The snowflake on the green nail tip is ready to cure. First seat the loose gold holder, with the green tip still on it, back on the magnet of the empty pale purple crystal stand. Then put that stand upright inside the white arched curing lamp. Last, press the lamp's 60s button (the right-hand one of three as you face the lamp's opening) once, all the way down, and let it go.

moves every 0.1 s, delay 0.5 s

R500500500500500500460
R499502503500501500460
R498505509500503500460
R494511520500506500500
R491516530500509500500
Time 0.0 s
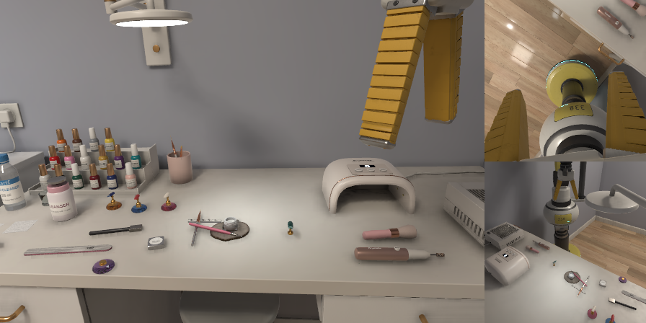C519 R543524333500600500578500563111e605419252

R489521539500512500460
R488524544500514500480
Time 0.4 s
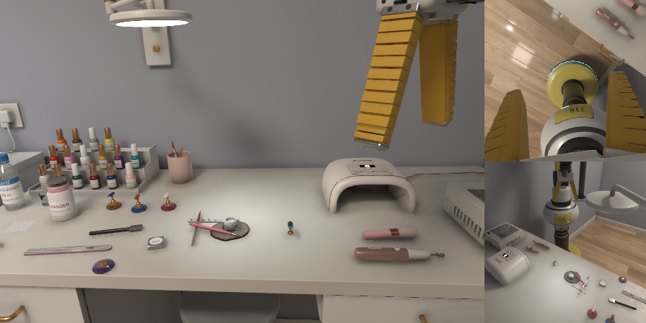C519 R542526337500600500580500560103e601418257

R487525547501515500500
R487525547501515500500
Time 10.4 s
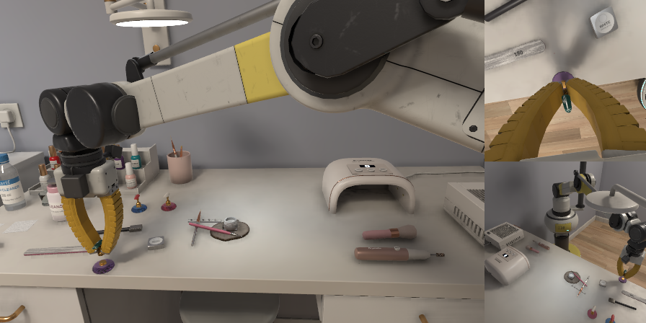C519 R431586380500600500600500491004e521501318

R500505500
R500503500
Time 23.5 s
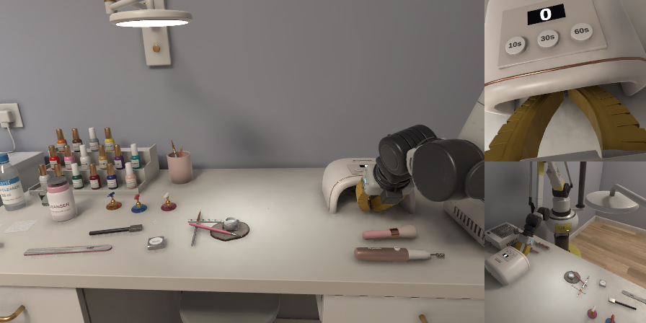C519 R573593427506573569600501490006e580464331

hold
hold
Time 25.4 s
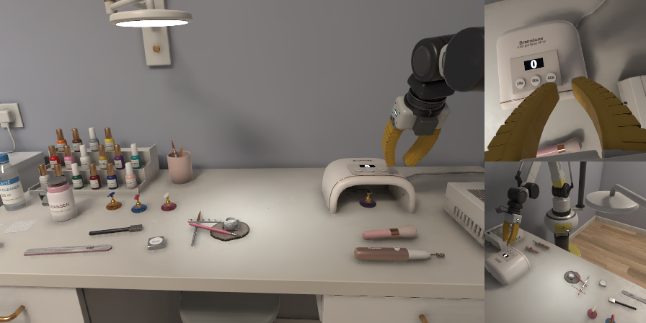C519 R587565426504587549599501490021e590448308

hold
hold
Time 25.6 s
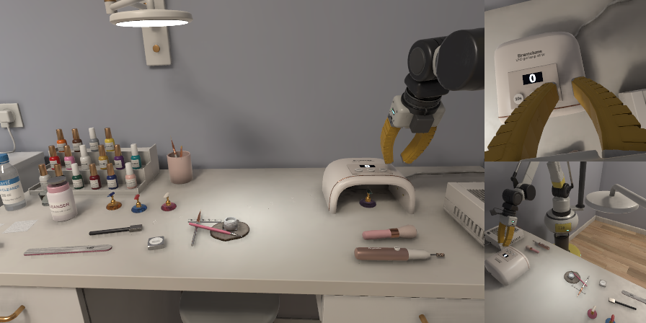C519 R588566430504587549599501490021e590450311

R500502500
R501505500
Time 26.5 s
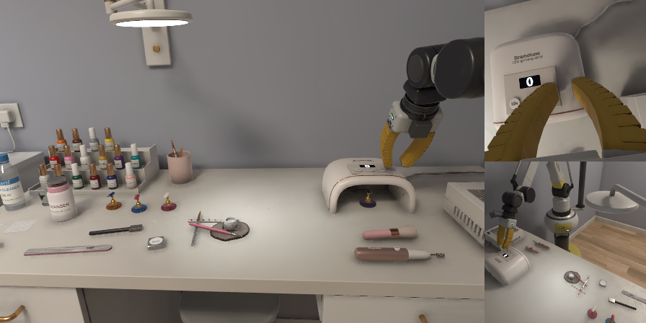C519 R588569431505587550599501490021e590451313

R500504500
R500500500
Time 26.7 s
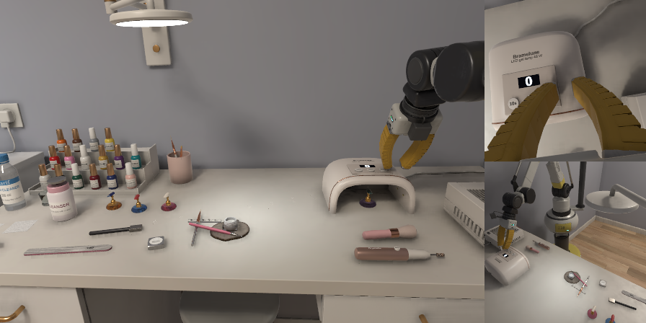C519 R588570431505587550599501490021e590451314

hold
hold
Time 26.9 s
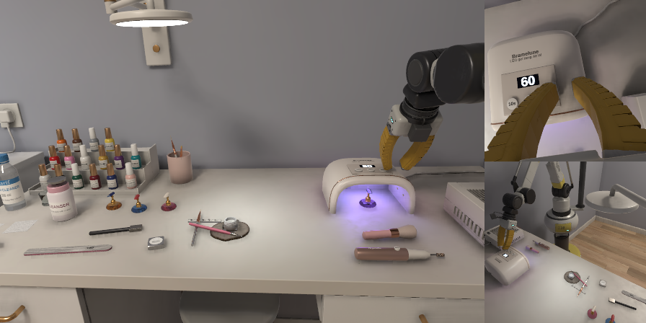C519 R588570431505587550599501490021e590451314

hold
hold
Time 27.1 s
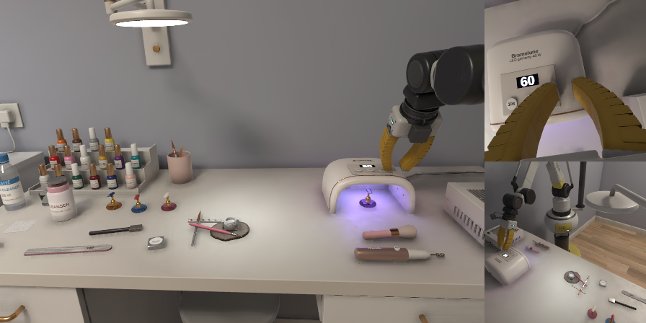C519 R588570431504587550599501490021e590451314

hold
R500494500
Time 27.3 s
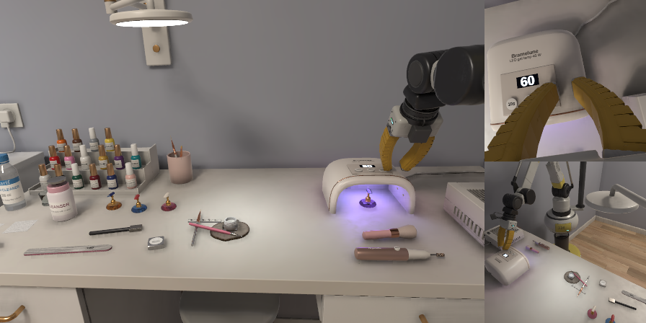C519 R588570431504587550599501490021e590451314

R500488500
R500490500
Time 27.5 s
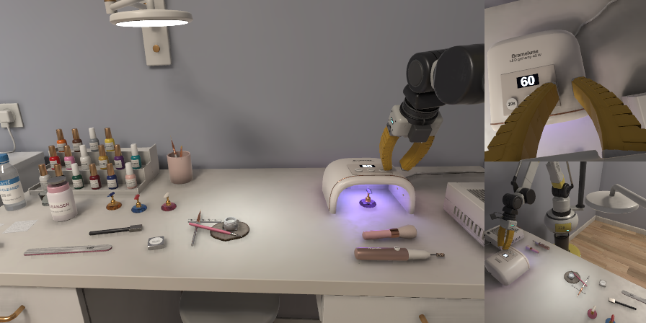C519 R588570431504587550599501490021e590451314

hold
R500500500
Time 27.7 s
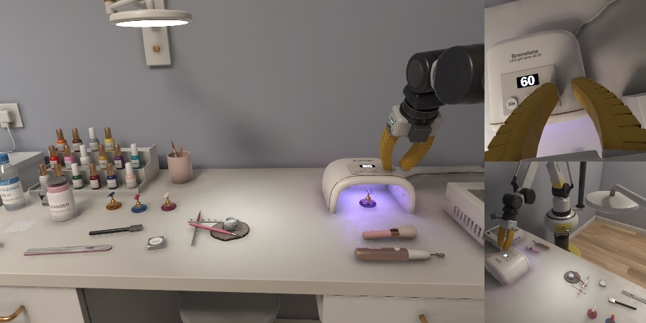C519 R588570431504587550599501490021e590451314

hold
R500499500500500500540
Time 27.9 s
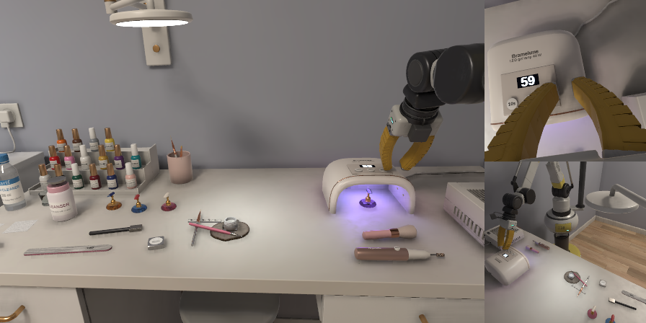C519 R588569431504587549599501490021e590451313

R500495500500500500540
R500489498500500500540
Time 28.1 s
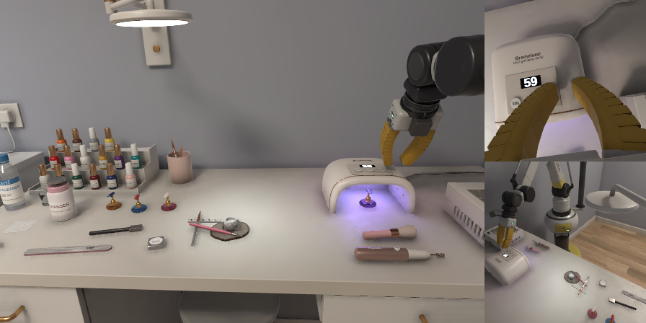C519 R588567431505587549599501490021e590450312

R499481493500500500540
R498475487500500500540
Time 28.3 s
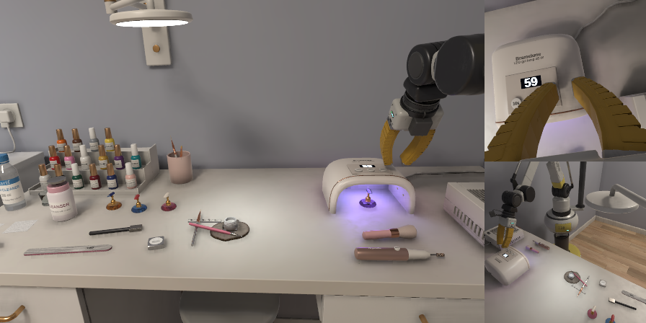C519 R588567431505587549599501490021e590450312

R498474480500500500540
R498479477500500500540
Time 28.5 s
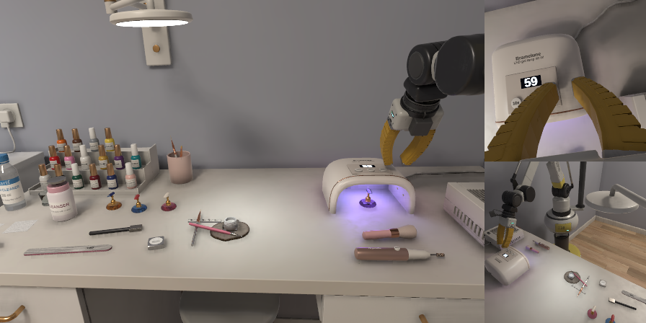C519 R588567431505587549599501490021e590450311

R498485480501500500536
R498490487
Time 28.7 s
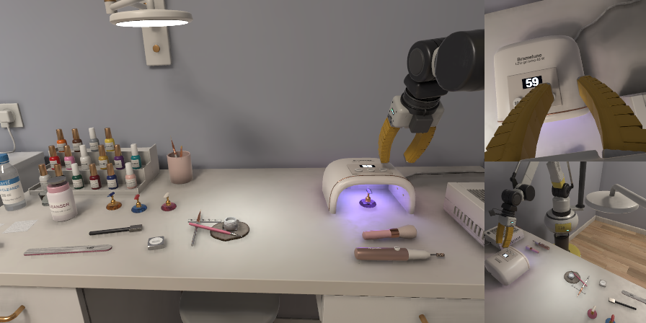C519 R588564430505587549599501490060e591448308

R499496494500500500500
R500499499
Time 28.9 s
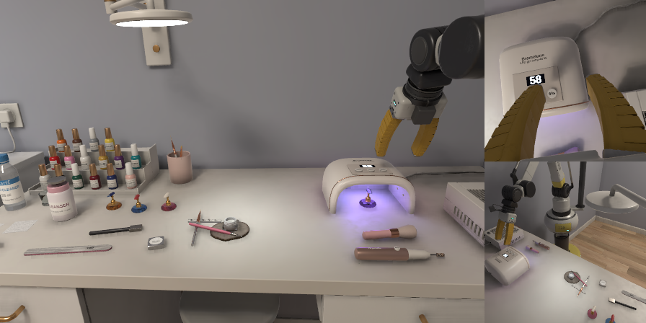C519 R587558427505587549599501490065e591446302

hold
hold
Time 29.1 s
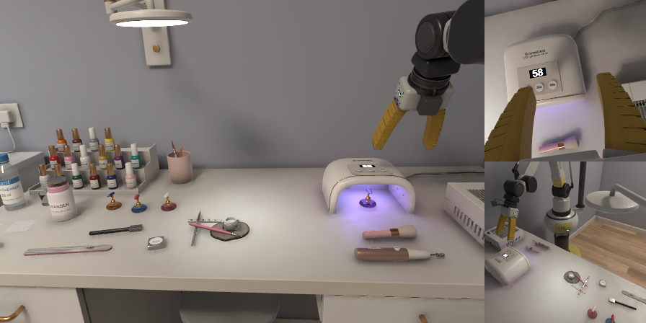C519 R587554422505587549599501490109e591443296

hold
hold
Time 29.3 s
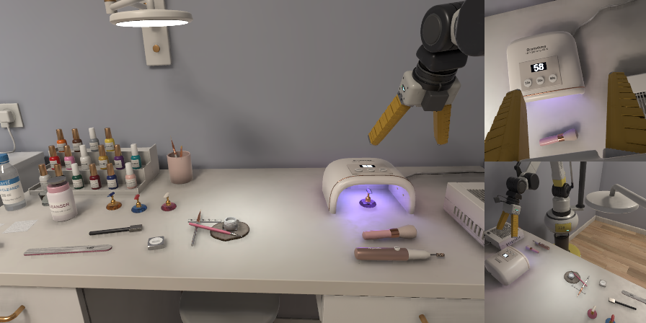C519 R587552420505587550599501490111e591443294

hold
hold
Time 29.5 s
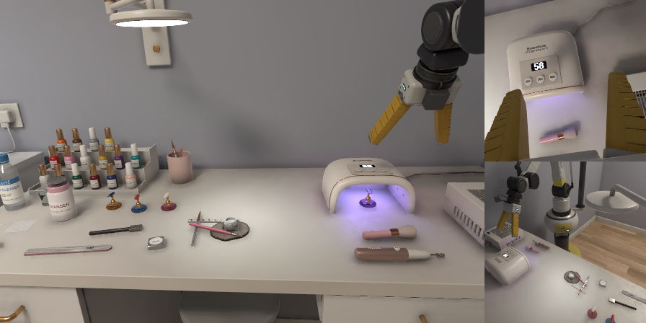C519 R587552420505587550599501490111e591443294

hold
hold
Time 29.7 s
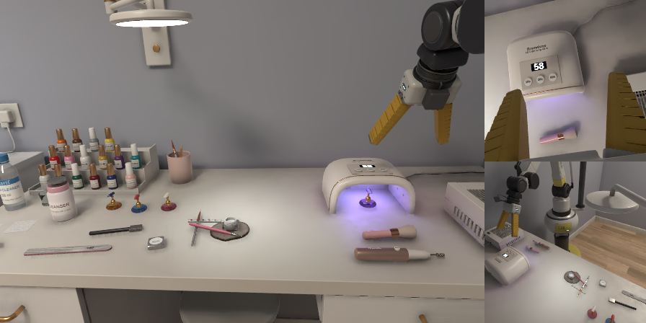C519 R587552420505587550599501490111e591443294

hold
hold
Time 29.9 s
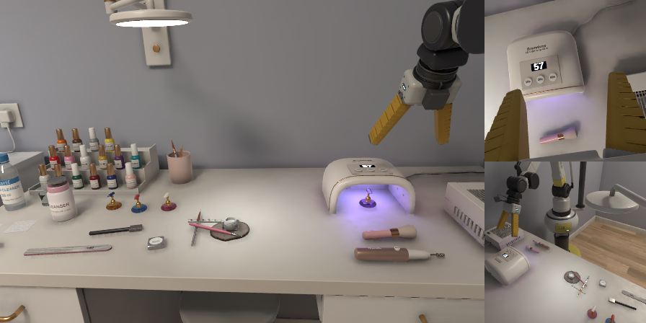C519 R587552420505587550599501490111e591443294

hold
hold
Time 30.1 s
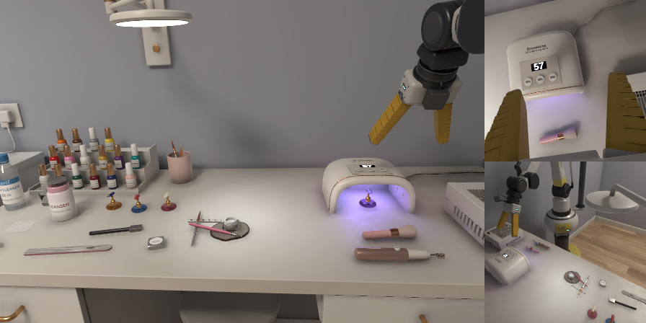C519 R587552420505587550599501490111e591443294

hold
hold
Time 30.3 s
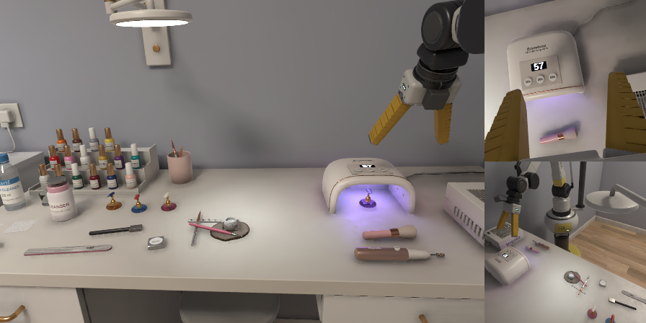C519 R587552420505587550599501490111e591443294

hold
hold
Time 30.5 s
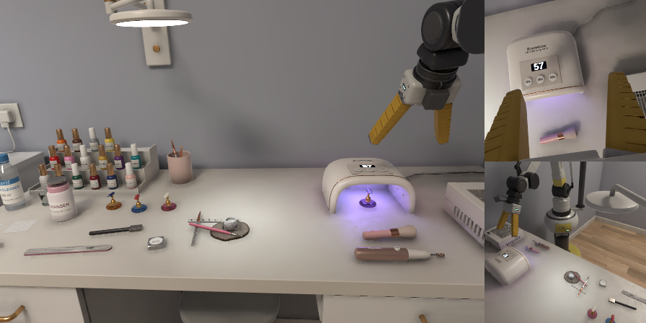C519 R587552420505587550599501490111e591443294

hold
hold
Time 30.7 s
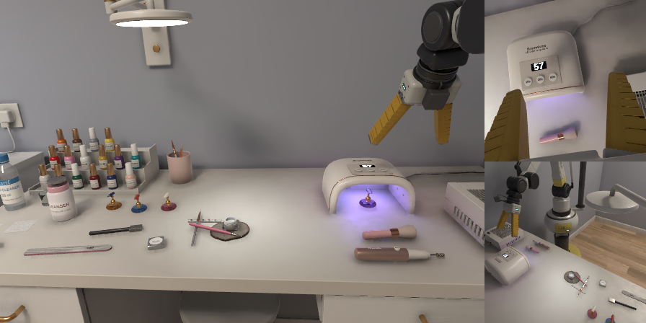C519 R587552420505587550599501490111e591443294

hold
hold
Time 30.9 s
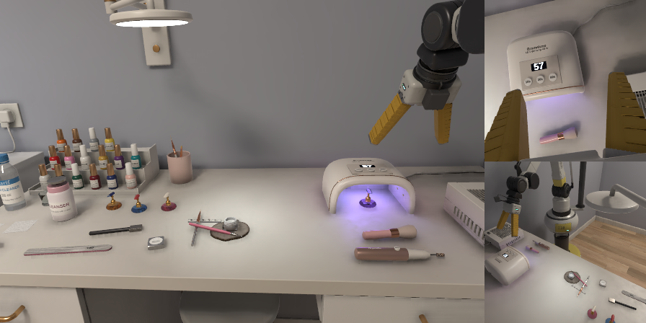C519 R587552420505587550599501490111e591443294

done
